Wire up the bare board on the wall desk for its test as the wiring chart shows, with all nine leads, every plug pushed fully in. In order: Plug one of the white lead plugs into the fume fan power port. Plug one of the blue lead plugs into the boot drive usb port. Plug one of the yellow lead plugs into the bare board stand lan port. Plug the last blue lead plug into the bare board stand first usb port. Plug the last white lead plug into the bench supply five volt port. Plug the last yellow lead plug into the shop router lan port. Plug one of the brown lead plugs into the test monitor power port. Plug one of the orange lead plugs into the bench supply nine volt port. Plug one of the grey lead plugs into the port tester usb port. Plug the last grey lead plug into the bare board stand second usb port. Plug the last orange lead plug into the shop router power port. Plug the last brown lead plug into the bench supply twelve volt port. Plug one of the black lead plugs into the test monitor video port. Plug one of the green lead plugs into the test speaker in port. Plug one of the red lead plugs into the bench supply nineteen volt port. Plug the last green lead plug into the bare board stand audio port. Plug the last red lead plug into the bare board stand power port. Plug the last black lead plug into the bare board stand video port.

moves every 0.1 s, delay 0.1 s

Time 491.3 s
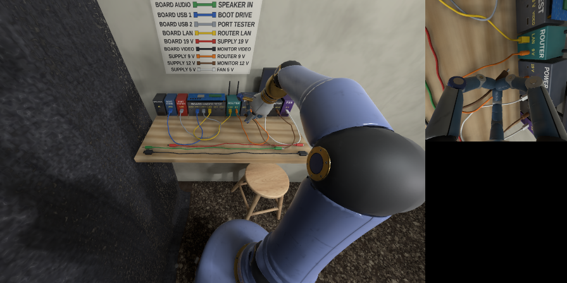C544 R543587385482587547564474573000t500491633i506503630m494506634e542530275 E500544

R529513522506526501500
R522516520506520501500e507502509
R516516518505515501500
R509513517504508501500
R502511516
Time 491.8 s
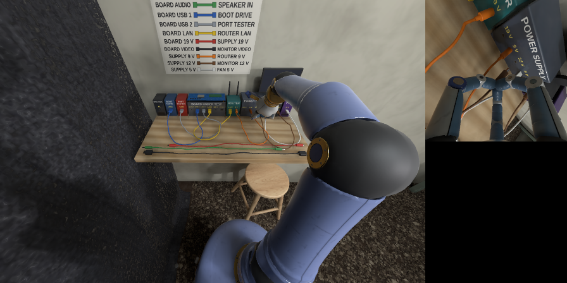C544 R557593398502581558588471537000t500492633i506503630m494506634e546532281 E500544

R501507509t500510493i492496494m513490488
R500502503500500499500t500509494i493497495m512490489
Rt500508495i494497496m511491491
Rm511491490
hold
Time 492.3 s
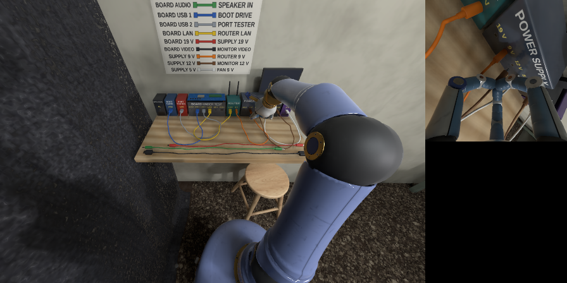C544 R558596401503581559589470536000t500492633i506503630m494506634e546532284 E500544

R499501503501502500500
R499501506502503500500
R499500507502503500500
R500500506
R500500506
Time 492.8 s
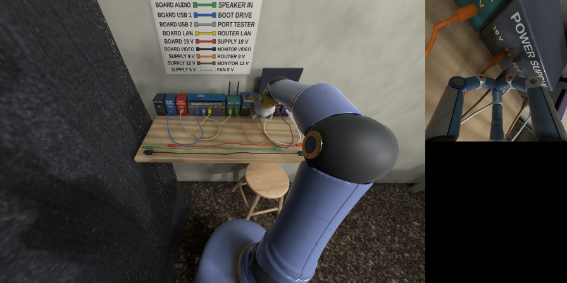C544 R557596404505580560590470532000t500492633i506503630m494506634e546533285 E500544

R500500506
R500500507
R500501508501500500500t500510493i492496494m513490488
R499501510502500500500t500511492i491495493m514489487
R499501511t500512492i490495492m516489486
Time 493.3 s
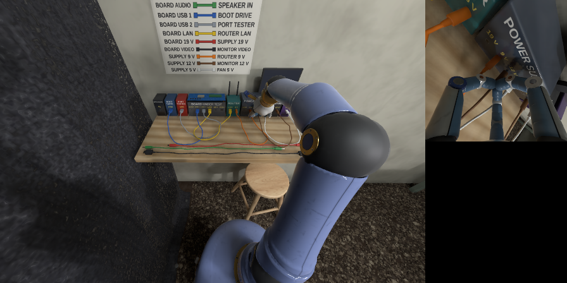C544 R557596406505579561590470532000t500491633i506503630m493506634e547534288 E500544

hold
hold
hold
R500500503
R500500500m515489486
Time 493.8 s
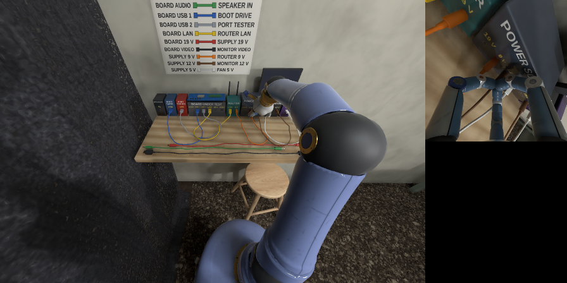C544 R557596407505579561590469532000t500492633i506503630m493506634e547534288 E500544

R500499498t500508494i494497495m511491490
R500497498t500500497i501501499m502496495
R500492495t500495499i505503502m495500498
R500485491t500494500i506504503m494501499
R500477486500499498500t500495500m495501499
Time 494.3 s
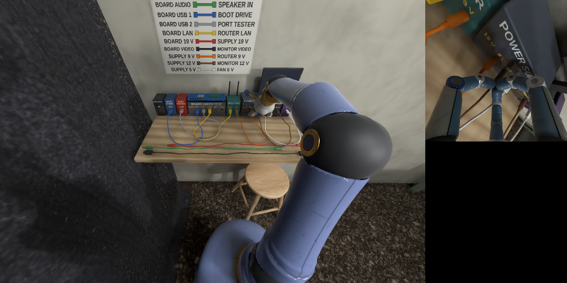C544 R557593405505578562590469531008t500487632i510505632m490506632e546533285 E500544

R502474483498496495500i503502501m497501500
R504479481495489489500t500498500i503502500m497501500
R506487480492483483500
R507492480490480480500
R508494480489478478500
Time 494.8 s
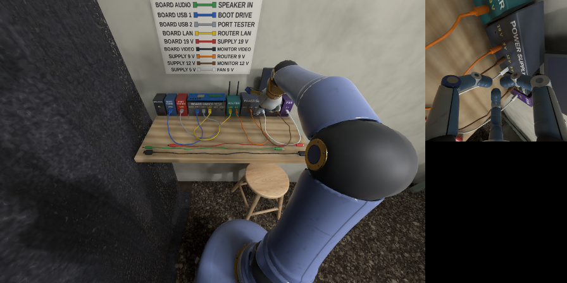C544 R559583395510582557574456550016t500484632i514508633m486508632e544531279 E500544

R508496479488477478500
R508497479487476479500
R508498480486476480500
R508498479486476480500
R508499479485476481500
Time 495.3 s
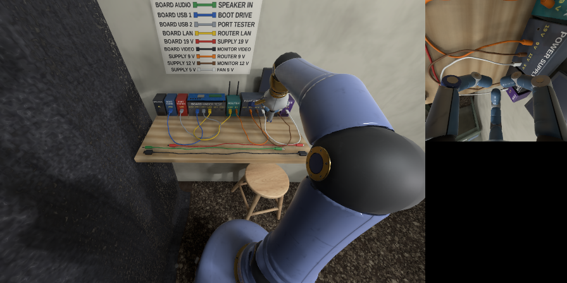C544 R564581382522587544519452586017t500484632i514508633m486508632e541530274 E500544

R508500479484475482500
R508500480484475483500
R508500480483475484500
R508500480483476485500
R508500480482476485500
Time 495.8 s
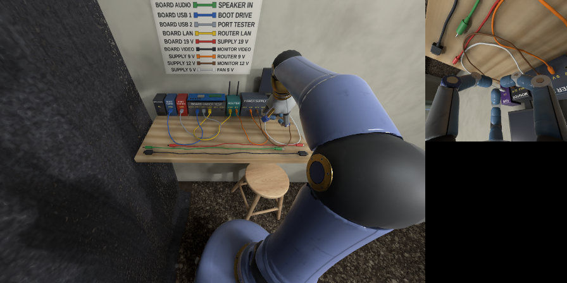C544 R569582371532590530464482592017t500484632i514508633m486508632e540529270 E500544

R508500479481475486500
R508501480481475487500
R508500479480475488500
R508500479480475488500
R508503480480476489500
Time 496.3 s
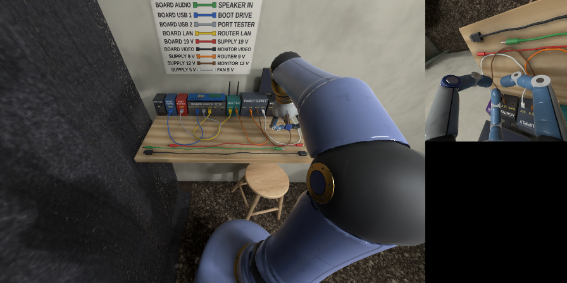C544 R574582359543589516426524563017t500484632i514508633m486508632e538529267 E500544

R507507480479477491500
R507515481479478492500
R507523482480479492500
R507528483480480493500
R507527484481481495500
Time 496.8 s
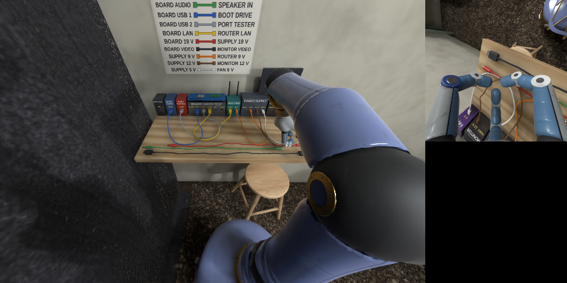C544 R578591349553585503416552514017t500484632i514508633m486508632e537529265 E500544

R504517490489488497500
R501506496496496499500
hold
hold
R507505501
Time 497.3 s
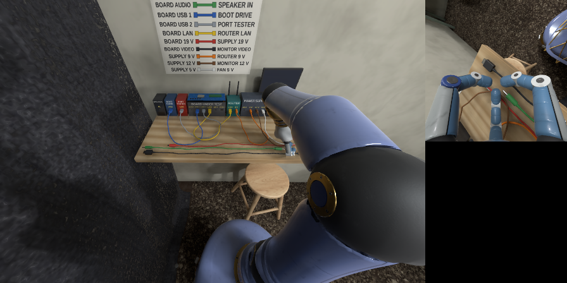C544 R579595346554584500416554499017t500484632i514508633m486508632e537529265 E500544

R514511501500501500500
R516514501
R514513501
R511512500
R507510500
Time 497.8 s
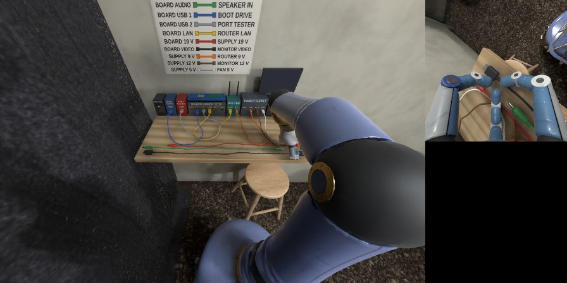C544 R586602346554584500416554500017t500484632i514508633m486508632e539529268 E500544

R504510500
R502510500t500503500i498499500m502499500
R502505500t500505500i496497500m504498500
R503504500t500505500
R504504500t500499500i496499500m505499500
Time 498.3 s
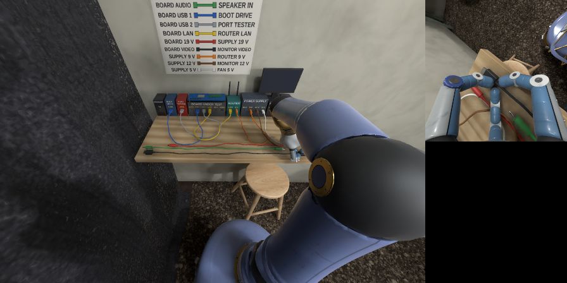C544 R588605346554584500416554500010t500488632i512506632m488506632e540529269 E500544

R503504500i495499500m505499500
R504504500m500501500
Ri498500501
R503503501t500503499i497499498m504499498
Rt500504498
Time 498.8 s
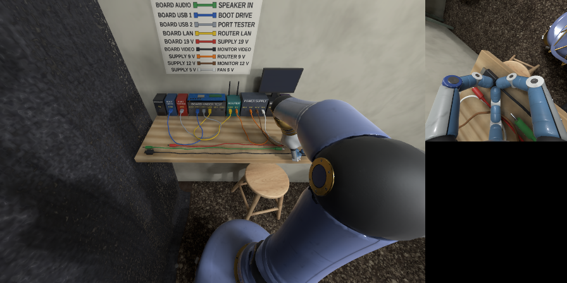C544 R589605346554584500416554500007t500486632i509504632m491505631e540529269 E500544

R502498501
R501493500i496498497m504498498
R501485500t500503499i494498496m506497496
R500481500i493498496
R500487500t500503499i492497495m507497495
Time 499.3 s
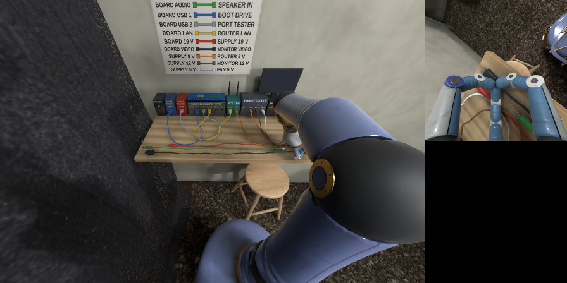C544 R589600346554584500416554500003t500490630i509503632m492503632e539529268 E500544

Rt500503499m508497495
Rt500503499i491497494m509496494
Rt500503499i490496494m510496494
R503498500t500504499i489496493m511496493
R516490499500499501500t500504498i488496492m512495492
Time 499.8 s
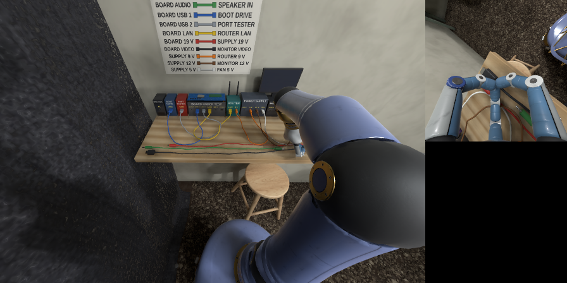C544 R590598346554584500416554500001t500492630i509503633m492503632e539529268 E500544

R531481498500498501500t500505497i487495491m513495491
R538477498499497501500t500506497i486494490m514494490
R539477498499496501500t500507496i485494489m514494489
R540479498500496501500i485494488m515493488
R540481497500497500500t500508495i484493487m516493487
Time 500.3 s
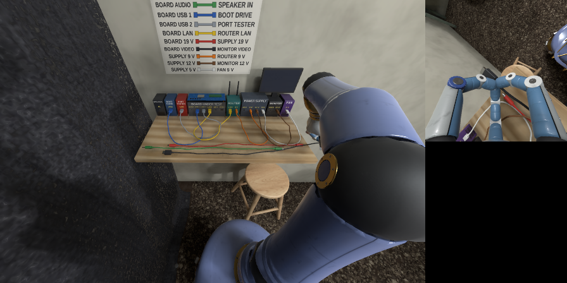C544 R609587345552586502415552495001t500492630i508503633m492503633e543529269 E500544

R542485498500497500500
R542488498500496500500
R535491501500494501500
R523493506499491502500
R503498515499485503500
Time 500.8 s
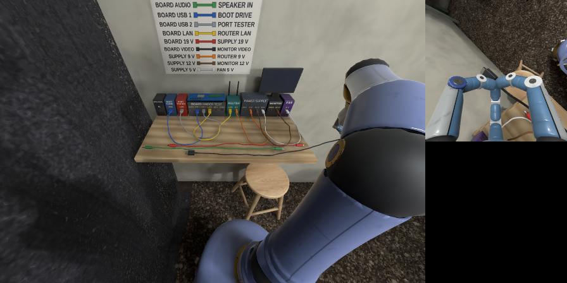C544 R627581345549587506414550487000t500493630i508503633m492503633e549530274 E500544

R483504523499480504500
R471505527500478504500
R468505529500476504500
R467504529501475504500
R467504529502475503500
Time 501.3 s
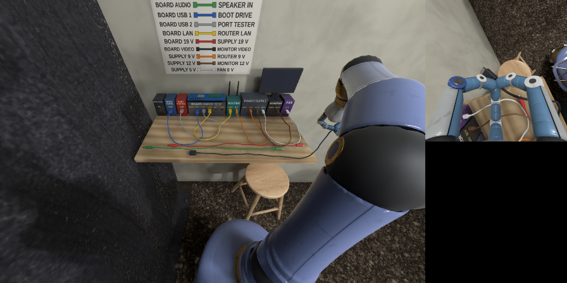C544 R614584361536590523425543450000t500493630i508503633m492503633e549531276 E500544

R467503529502475502500e501500498
R468503528503476501500
R476503522503481500500
R481502517503486500500
R485502514503489500500
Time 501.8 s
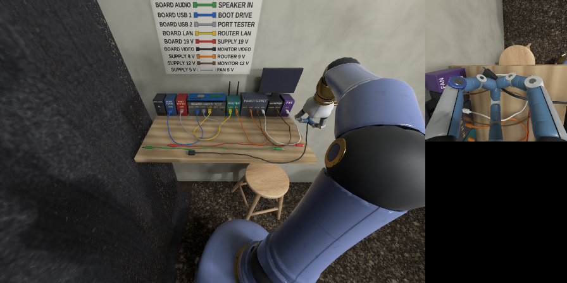C544 R599585374523589538448545427000t500493631i508503633m492503633e550531276 E500544

R486503513502489500500e507501499
R483504515502488499500e517502496
R482504517503486499500e523503494
R479504519504484498500e527505494
R476507521505482498500e532508495
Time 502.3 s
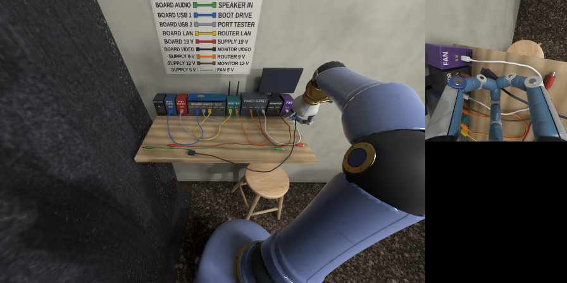C544 R589587383515587547468549419000t500493631i508503633m492503633e559532275 E500544

R472512525507478497500e540513497
R472514526508478496500e540516501
R477513525508482496500e534516506
R483513523506487497500e527515511
R492512520e520514515
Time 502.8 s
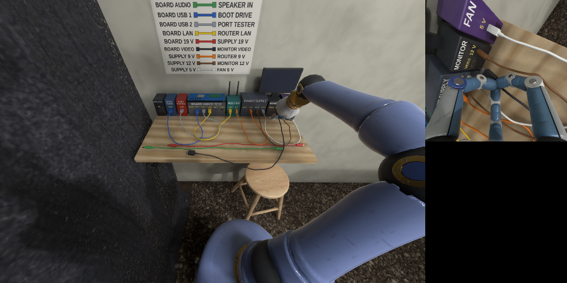C544 R577594396503580560499560420000t500493631i508503633m492503633e577540277 E500544

R497509515e513511513
R499504507
hold
hold
hold
R500499503501501501500
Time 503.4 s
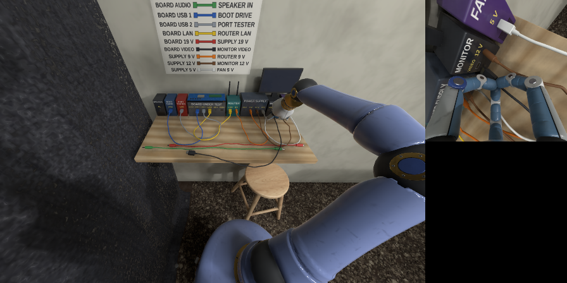C544 R576596400502579561500561421000t500493631i508503633m492503633e580543281 E500544

R500498505501502501500e503504504
R500499506e505505506
R500499506500501500500e504505506
R500500505e502504506
R499500505e501503506
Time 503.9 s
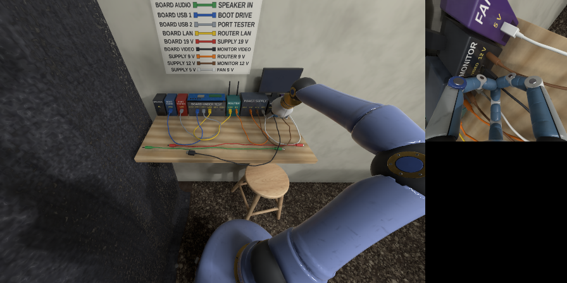C544 R577595403502579561497561421000t500493631i508503633m492503633e582545284 E500544

R499500507
R500500508
R500500509501500500500
R499501510
hold
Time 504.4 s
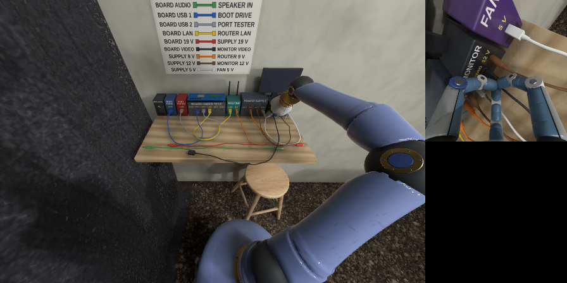C544 R576595406503579561497561421000t500494630i508505633m492505633e582546287 E500544

Ri483491486m516490486
R500500504
hold
Ri484491487m516490487
R500500502t500503497i488493490m512493490
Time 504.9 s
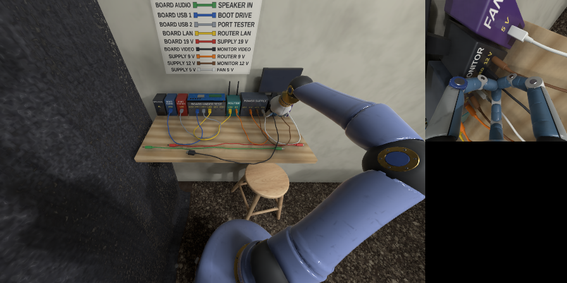C544 R576596407503579561497561421000t500494630i508505633m492505633e582546287 E500544

R500500499t500497501i497498496m503498496
R500499498t500493502i503502499m496502499
R500496498t500492502i504504499m495503499
R500489494i504504500m495504500
R499482490500501501500t500498501m498502501
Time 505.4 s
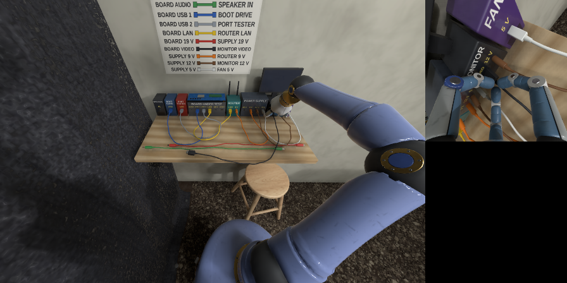C544 R576593405503579562497562422011t500486632i512507632m488507632e582545285 E500544

R493477486499503504500
R485475483498506507500t500498500i502501500m498501500
R471482482495512513500
R458490482493518519500
R451495482492521522500
